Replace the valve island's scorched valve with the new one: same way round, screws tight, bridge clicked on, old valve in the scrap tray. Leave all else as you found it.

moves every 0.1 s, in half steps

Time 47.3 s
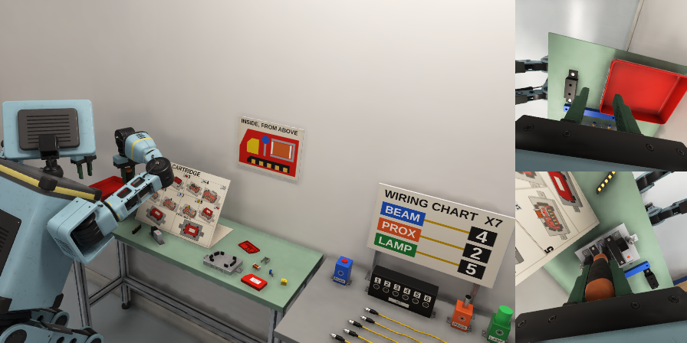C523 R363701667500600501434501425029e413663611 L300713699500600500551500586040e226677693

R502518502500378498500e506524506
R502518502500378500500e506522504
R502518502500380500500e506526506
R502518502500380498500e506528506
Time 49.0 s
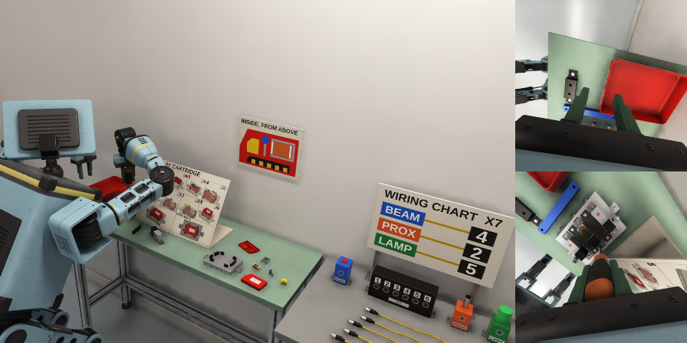C523 R363701667500600501588499547029e413673615 L300713699500600500551500586040e226677693

R500494502500548502500e502482492
R500494500500594502500
R500498500500614500500
R500500502500618500500e498480494
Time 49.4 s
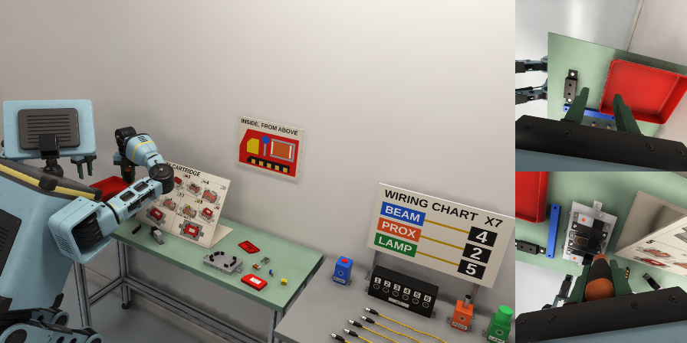C523 R363700667500600501600500490029e413670614 L300713699500600500551500586040e226677693

R500500500500618502500
R502498500500620502500
R502498500500620502500
R500500500500620502500e496476494
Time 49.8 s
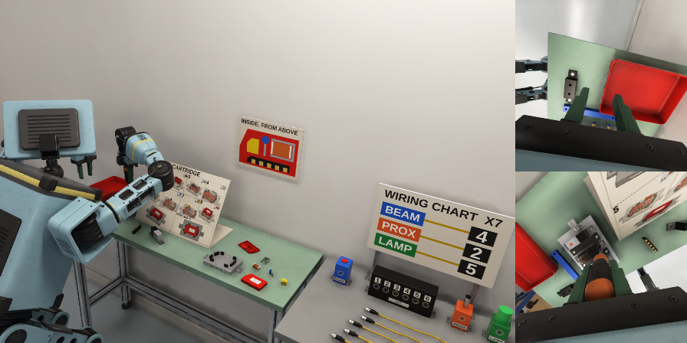C523 R364700667500600501555501416029e413666612 L300713699500600500551500586040e226677693

R498500500500618500500
R500500500500618500500
R500500500500618502500
R500500500500620502500e497476490
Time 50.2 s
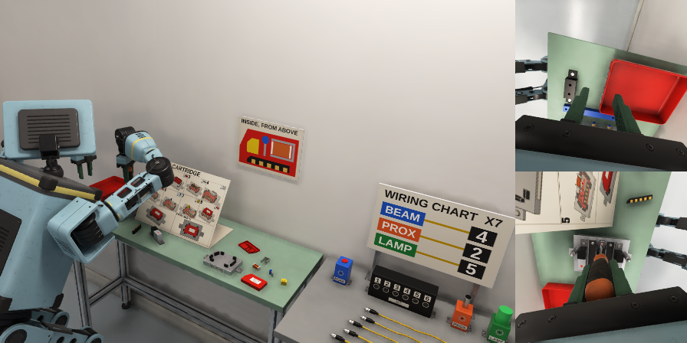C523 R363700667500600501469501405029e413662610 L300713699500600500551500586040e226677693

R500500500500618502500
R500498500500618500500
R500498500500620500500e493472490
R498500500500620502500
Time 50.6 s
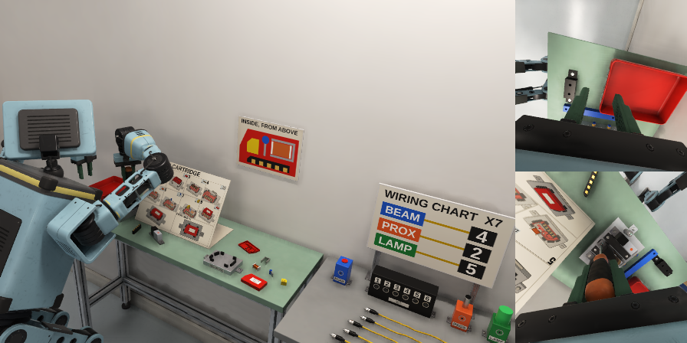C523 R363700667500600501407500464029e411656608 L300713699500600500551500586040e226677693

R500500500500620502500
R500500500498620502500
R500500500498620502500e487468489
R500500500500618500500
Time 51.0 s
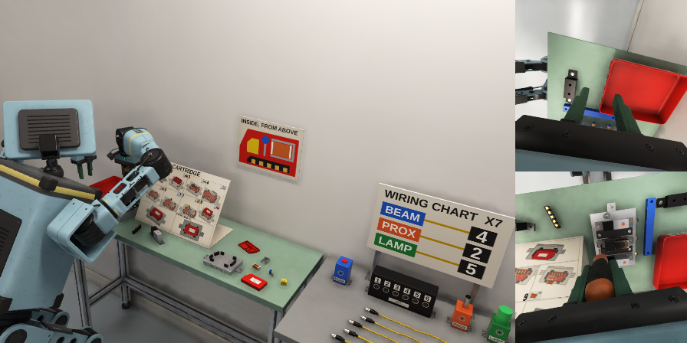C523 R363700667499600500414499551029e409650606 L300713699500600500551500586040e226677693

R500498500500620500500
R500498500500620500500
R500498500500620502500
R500500500500610502500e481468487
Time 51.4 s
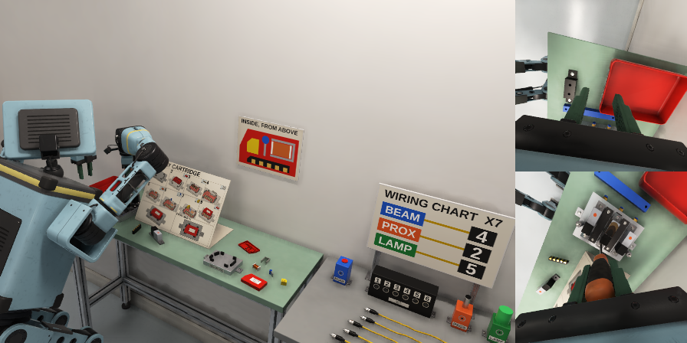C523 R363700667499600501486499599029e407644603 L300713699500600500551500586040e226677693

R500500500500570500500
hold
R500500500500504500500
hold
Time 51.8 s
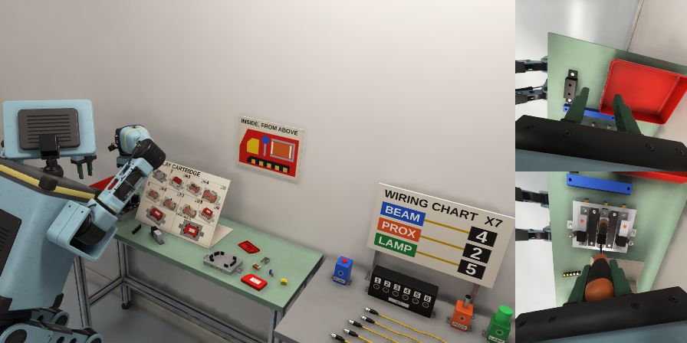C523 R363700667499600501517499598029e404641602 L300713699500600500551500586040e226677693

hold
hold
R498502498e508510502
R498512498
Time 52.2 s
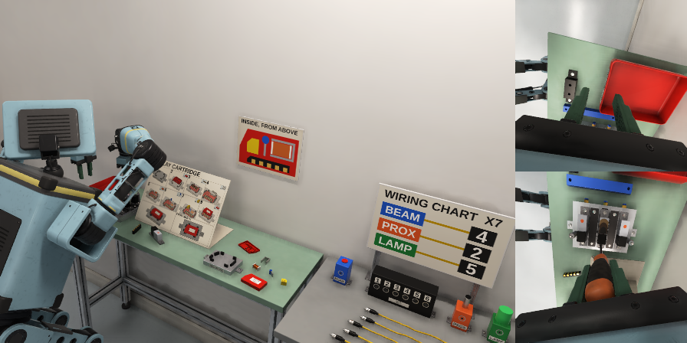C523 R363701667500600501518499598029e405642602 L300713699500600500551500586040e226677693

R500522498498492500500
R500522500498450502500
R500522500498404500500
R500522502498384500500
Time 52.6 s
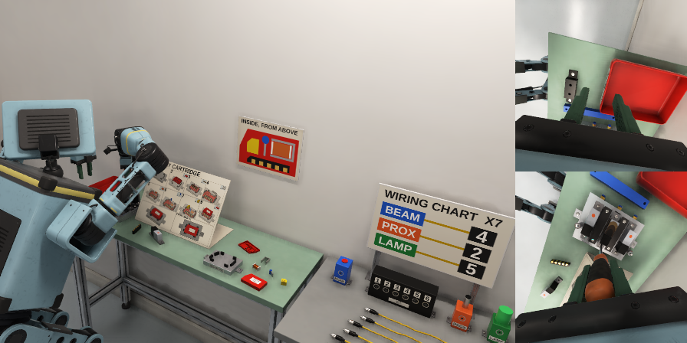C523 R363701667500600501471499596029e407645604 L300713699500600500551500586040e226677693

R502522502498382502500
R502522500498380502500
R500518500500378500500e513532513
R500518500500378500500e511530511
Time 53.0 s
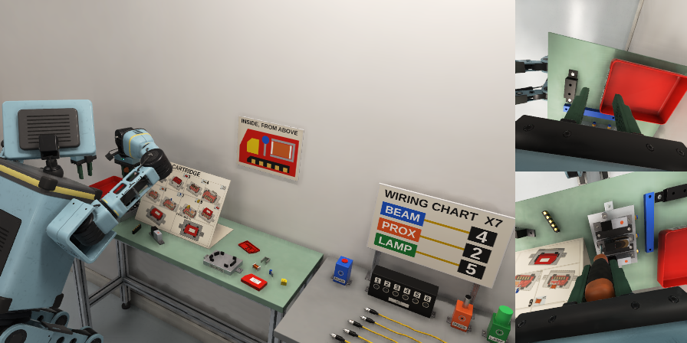C523 R363701667500600501408499538029e410652606 L300713699500600500551500586040e226677693

R500518502498378500500e511532511
R502518502498378500500
R502518502500378500500
R502518502500378500500
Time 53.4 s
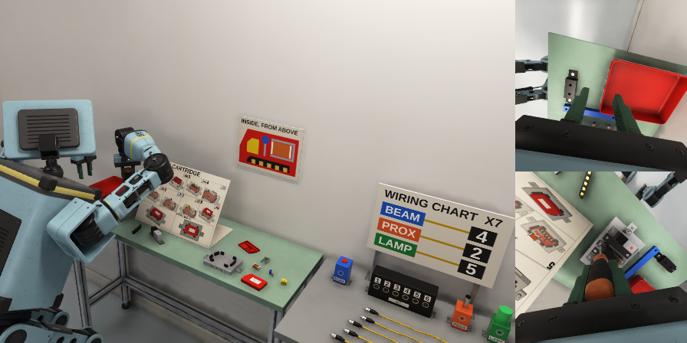C523 R363701667500600501413500451029e412658609 L300713699500600500551500586040e226677693

R502518502500380500500
R500518502500378500500e508528508
R500518502500380500500e506522506
R500518502500380500500
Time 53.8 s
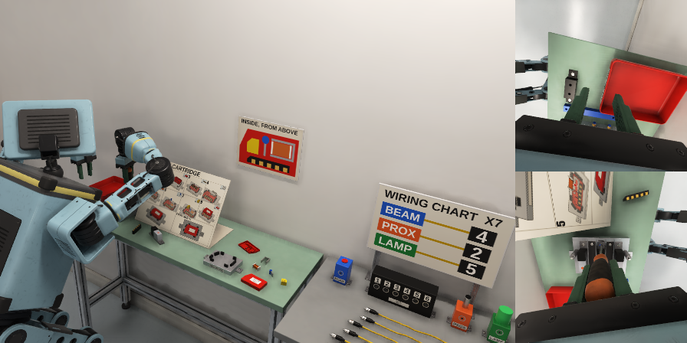C523 R363701667500600501494501400029e413663611 L300713699500600500551500586040e226677693

R500518504500378500500
R500518504500378500500
R500518504500378500500
R500518502500380500500e506524504
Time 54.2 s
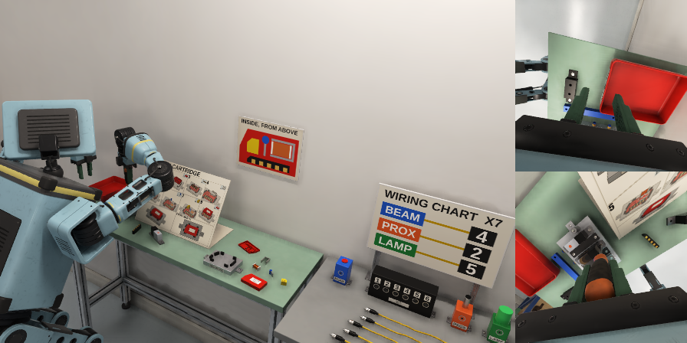C523 R363701667501600501567500425029e413667613 L300713699500600500551500586040e226677693

R500518502500378500500e506520502
R502518504500378500500
R502518504500378500500
R500518504500380500500
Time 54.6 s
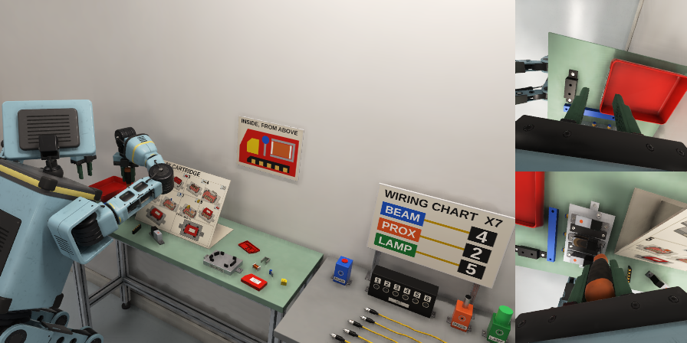C523 R363701667500600501600500506029e413670614 L300713699500600500551500586040e226677693

R500518502500388500500
R500518502500428502500
hold
hold
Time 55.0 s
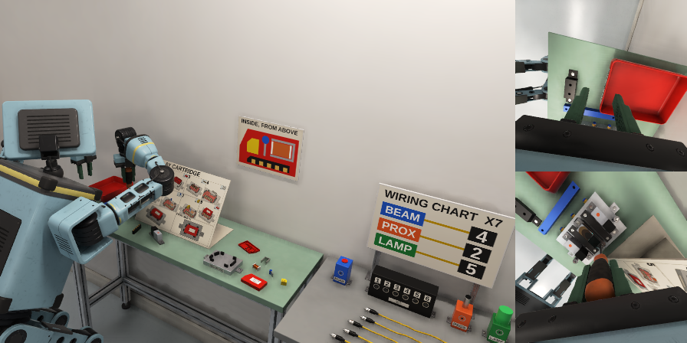C523 R363701667500600501589500546029e413672614 L300713699500600500551500586040e226677693

hold
R500502502e502488494
R500488502500508500500e496476496
R500486500500550500500e496478496
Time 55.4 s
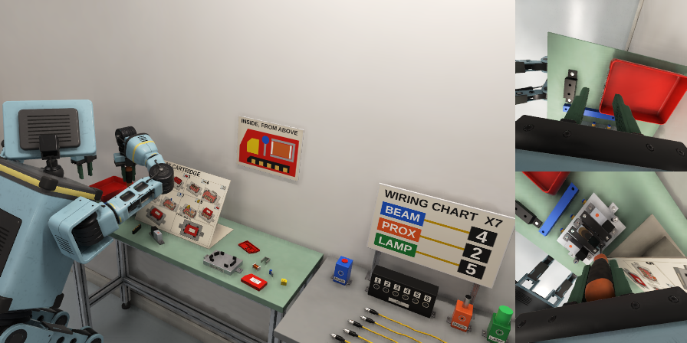C523 R363699668500600501592500540029e413670614 L300713699500600500551500586040e226677693

R498492500500594500500e498476492
R500498500500614502500
R500498500500620502500
R500500500500618502500
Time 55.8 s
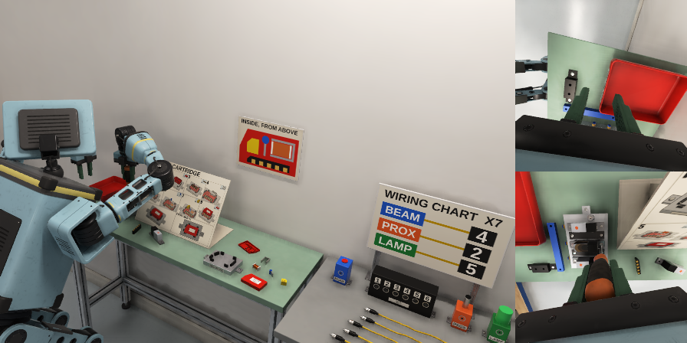C523 R363699668500600501591501458029e413666612 L300713699500600500551500586040e226677693

R500500500500620502500
R500498500500620502500e499476490
R500498500500618502500
R500500500500618502500
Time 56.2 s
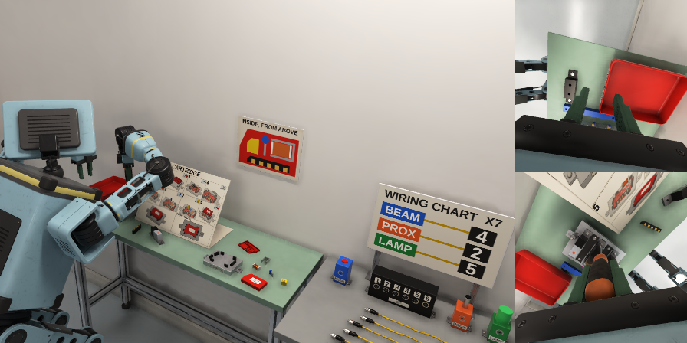C523 R363699668500600501524501403029e412661610 L300713699500600500551500586040e226677693

R500500500498618502500
R500500500500620500500e492472492
R500500500500620500500
R500498500500620502500
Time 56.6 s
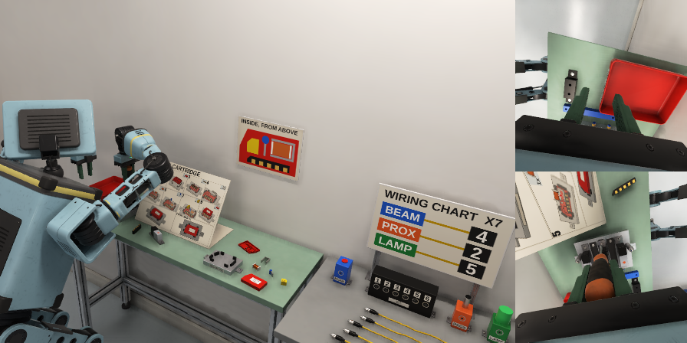C523 R363699668500600501439501421029e411657609 L300713699500600500551500586040e226677693

R500498500500620502500e493472488
R500500500500618502500
R500500500500618500500
R500500500500620500500
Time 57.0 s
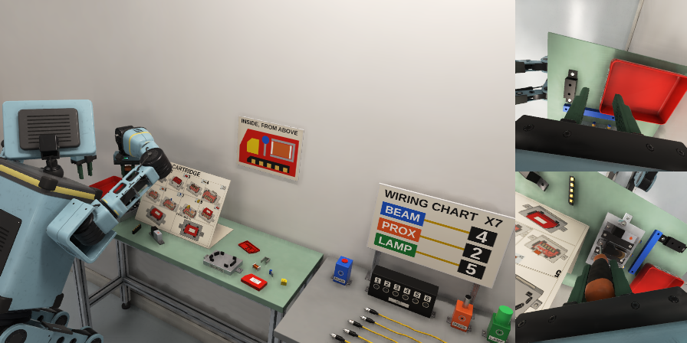C523 R363699668500600501400500498029e410651606 L300713699500600500551500586040e226677693

R500500500500620502500e485468489
R500500500500618502500
R500498500500618500500
R500498500500618500500
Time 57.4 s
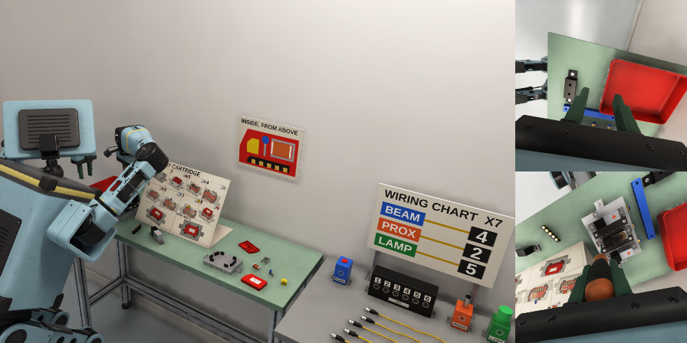C523 R363699668500600501435499576029e407645604 L300713699500600500551500586040e226677693

R500498500500620502500e479466487
R500500500500620502500
R500500500500612502500
R502500500500570500500
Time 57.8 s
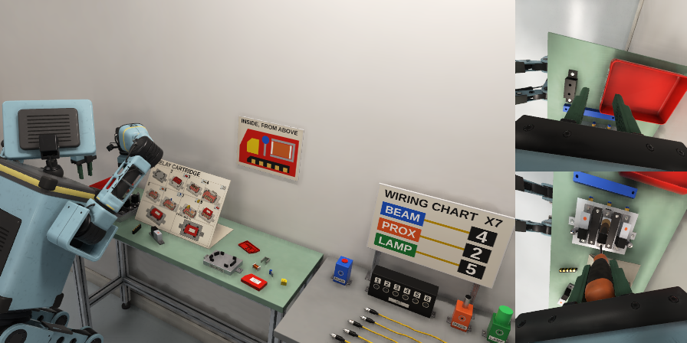C523 R363699668500600501513499599029e402638601 L300713699500600500551500586040e226677693

R502498500500526500500
hold
hold
R498500498
R496502496
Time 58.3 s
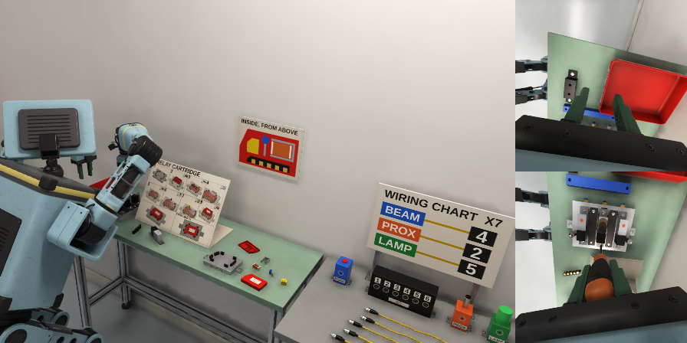C523 R363699667500600501518499598029e402637601 L300713699500600500551500586040e226677693

R496510496e506508502
R500518498500492500500
R500514500500450500500
R500508500498406500500
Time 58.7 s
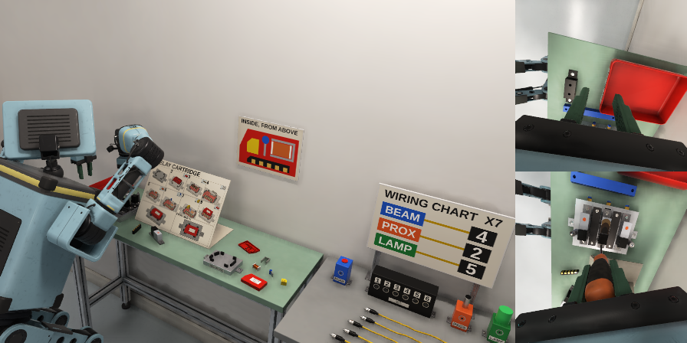C523 R363701667500600502502498600029e404640601 L300713699500600500551500586040e226677693

R500508502498386500500
R502508502498380500500
R500508500500378500500e519532511
R500506500500380500500e517528509
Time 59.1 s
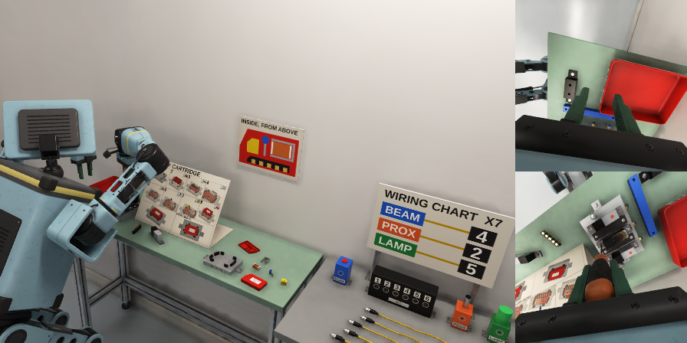C523 R363701667500600501425500566029e408647604 L300713699500600500551500586040e226678693

R500506500500380500500
R502506502500380500500
R500506502500378500500
R500506502500378500500e512528509
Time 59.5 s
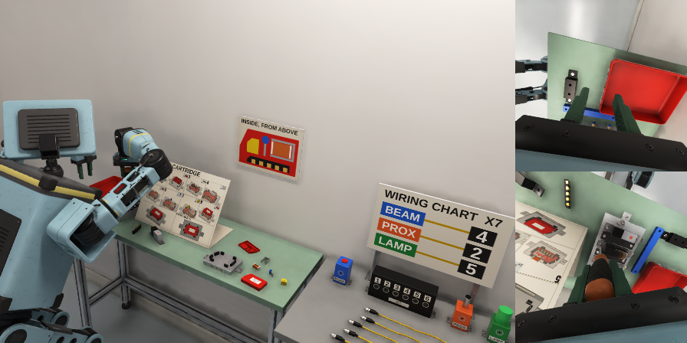C523 R363701667500600501404501472029e411654608 L300713699500600500551500586040e226677693

R500506502500380500500
R500506502500380500500
R500506502500380500500
R500506502500380500500e508524506
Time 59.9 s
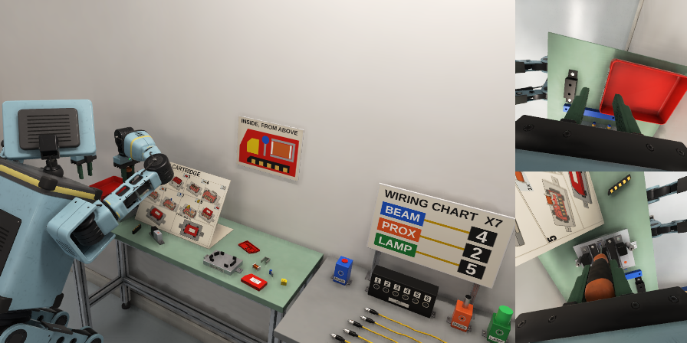C523 R363701667501600501462501407029e412660610 L300713699500600500551500586040e226677693

R500506502500378500500
R500506502500380500500
R500506502500380502500
R500506502500378502500e504520506
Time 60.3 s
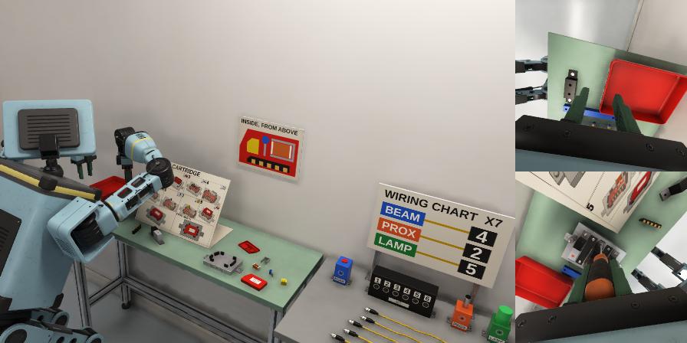C523 R363701667500600500538500408029e413664611 L300713699500600500551500586040e226677693

R500506502502378500500
R498506500502380500500
R500506502500380500500
R500506502500378500500
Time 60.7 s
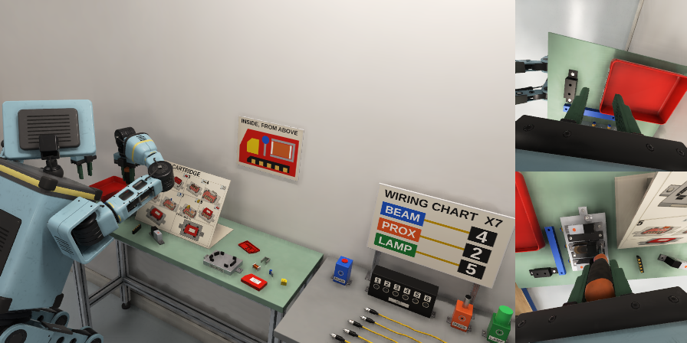C523 R363701667500600501596500472029e413668613 L300713699500600500551500586040e226677693

R500506502500378500500
R500506502500388500500e500516506
R500506502500430500500
R500506500500474500500
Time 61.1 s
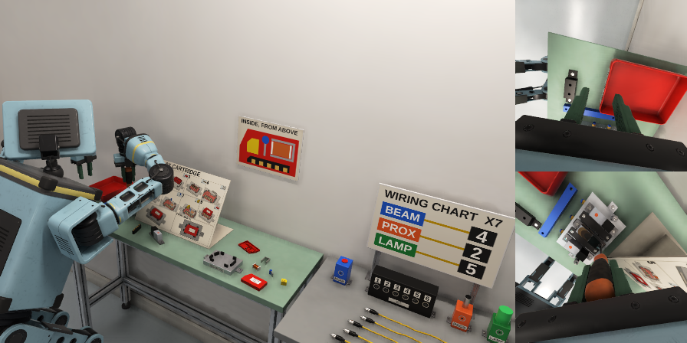C523 R363701668500600501590500544029e413671614 L300713699500600500551500586040e226677693

hold
hold
R500496502e500490496
R500486500500508500500e498480494
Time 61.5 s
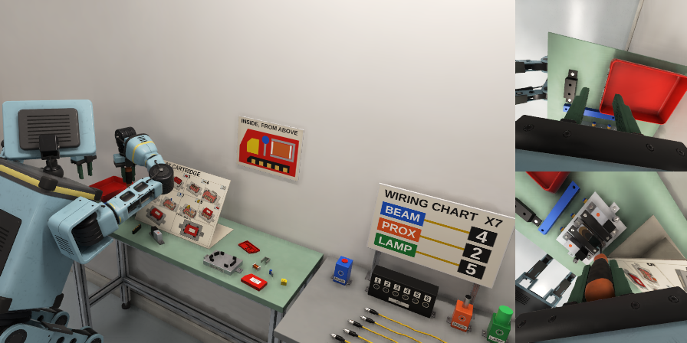C523 R363701668500600501589500546029e413670614 L300713699500600500551500586040e226677693

R500486500500550500500e498476492
R500494500500594502500e500482492
R500498500500614502500
R500500500500618502500
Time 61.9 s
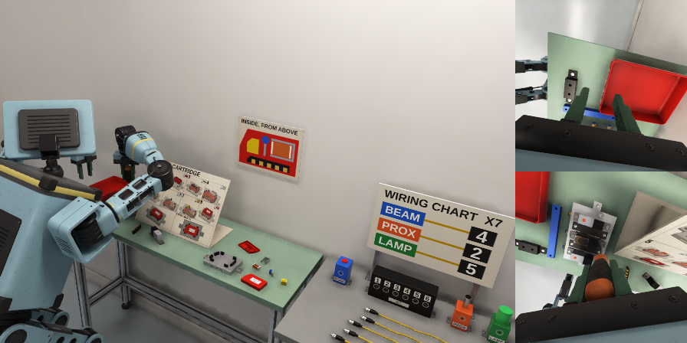C523 R363699667500600501600501490029e413666612 L300713699500600500551500586040e226678693

R500500500500620500500e499476490
R498498500500620502500
R498498498500620502500
R500500498500618502500e496476492
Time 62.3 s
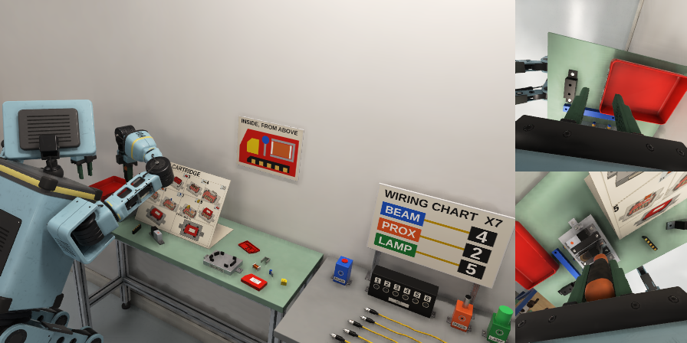C523 R363699667500600501555501416029e412661610 L300713699500600500551500586040e226677693

R500500500500620500500
R500500500500620502500
R500500500500618502500e495476490
R500498500500620502500
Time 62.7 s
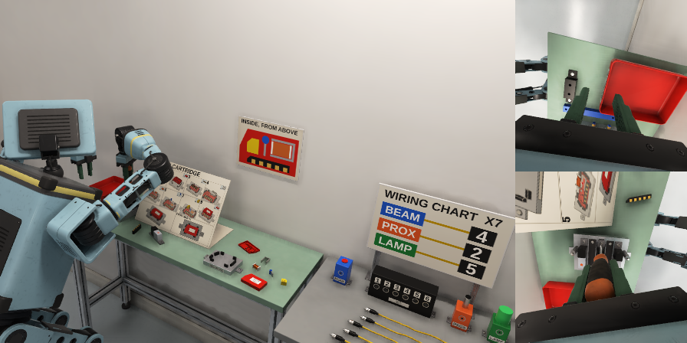C523 R363699667500600501469501405029e411656608 L300713699500600500551500586040e226677693

R500498500500620500500
R500500500500620500500e489468487
R500500500500620502500
R500498500500620502500
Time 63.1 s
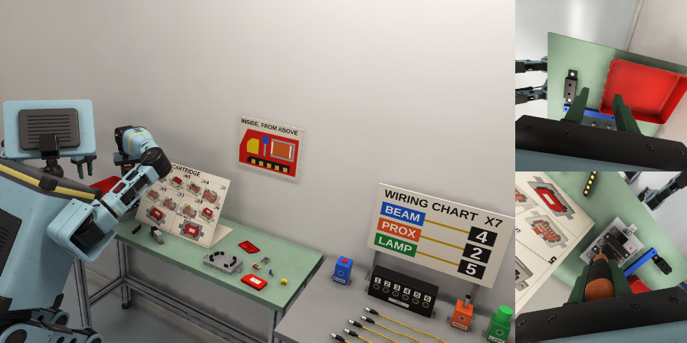C523 R363699667500600501406500465029e409650606 L300713699500600500551500586040e226677693

R500500498500618502500
R500498500500618500500e483466485
R500498500500618500500
R498498500500620502500
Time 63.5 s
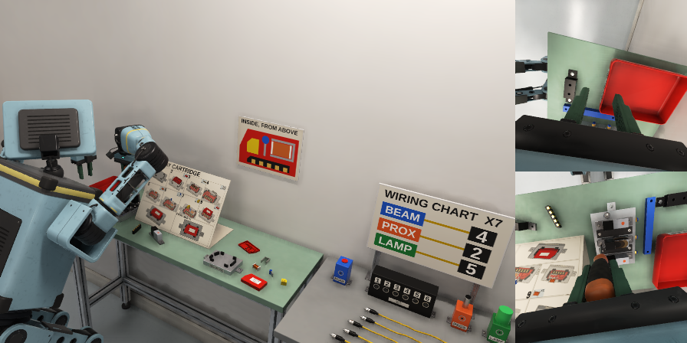C523 R363699667500600501414499551029e406643603 L300713699500600500551500586040e226677693

R500500498500620502500
R500500500500620500500e473464486
R500500500500618500500
R500498500500612502500
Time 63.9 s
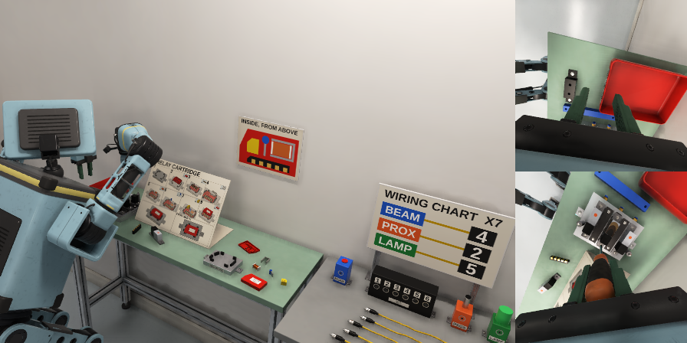C523 R363699667500600501487499599029e401636600 L300713699500600500551500586040e226677693

R500498500500570502500
hold
hold
R500500500500500500500
hold
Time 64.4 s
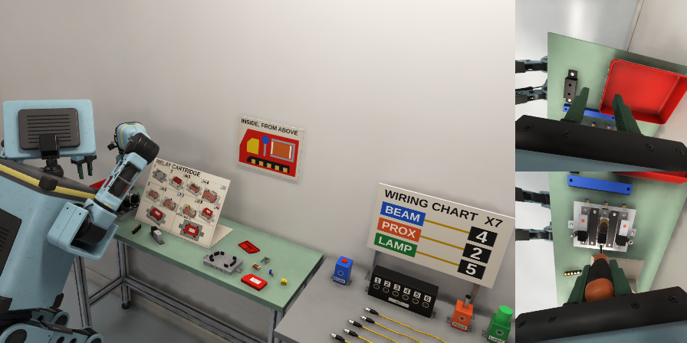C523 R363699667500600501518499598029e399634599 L300713699500600500551500586040e226677693

R500502500
R500512500
R500520500500492500500e514518509
R500514500500450500500e533540516
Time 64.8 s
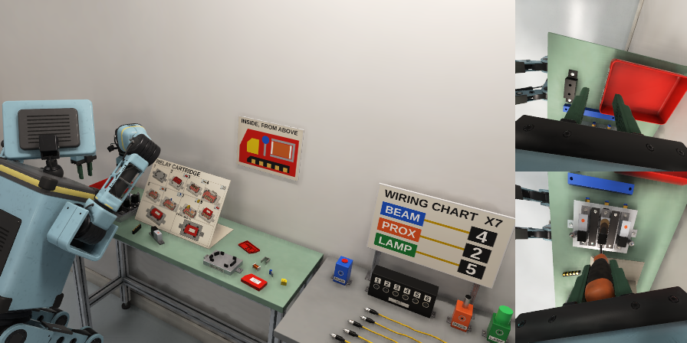C523 R363701667500600501511499599029e400636600 L300713699500600500551500586040e226677693

R500508500500406500500e537546518
R502508500498386500500
R502508500500380500500
R500506500500380498500
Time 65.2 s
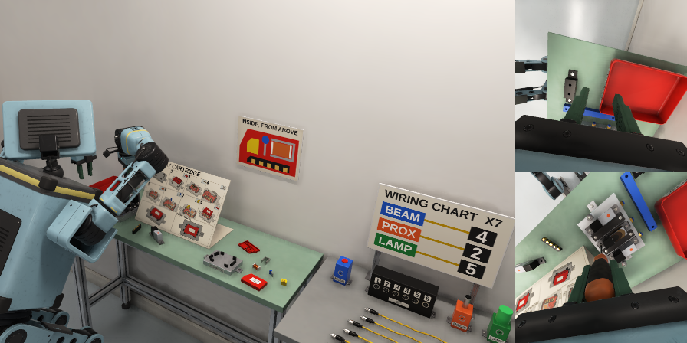C523 R363701667500600501433499574029e407644603 L300713699500600500551500586040e226677693

R500506502500380498500
R502506502500378500500e515530511
R502506502500380500500
R500506502500378500500
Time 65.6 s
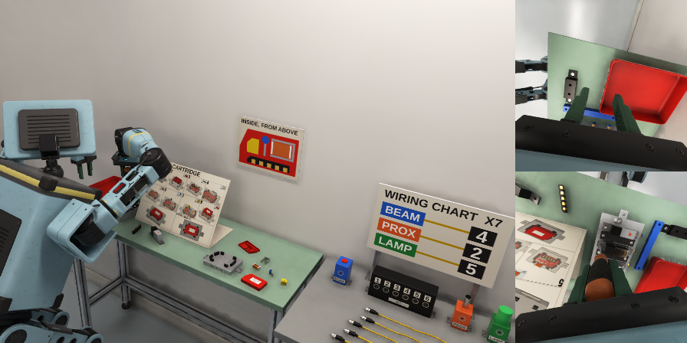C523 R363701667500600501400500494029e410651606 L300713699500600500551500586040e226678693

R500506502500380500500
R500506502502378500500e512528509
R500506502502380500500
R500506502502380500500
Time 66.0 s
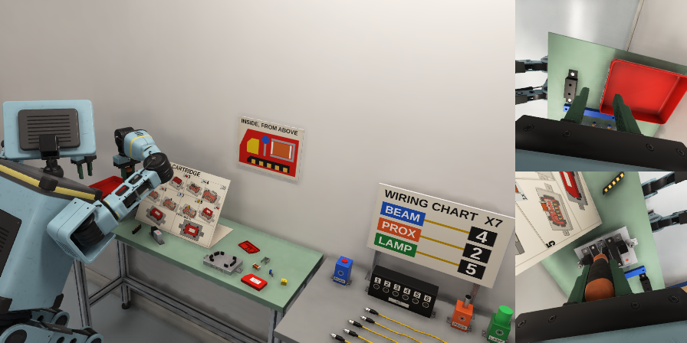C523 R363701667500600501442501418029e412657608 L300713699500600500551500586040e226678693

R500506502500380500500
R500506502500378500500e506522508
R500506502500380500500
R500506502500380500500
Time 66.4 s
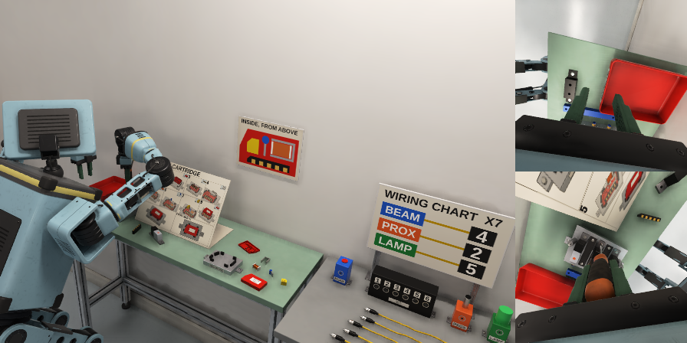C523 R363701667500600501528501404029e413662610 L300713699500600500551500586040e226677693

R500506502500380500500
R500506502500378500500
R500506502500378500500e502518506
R500506502500380500500
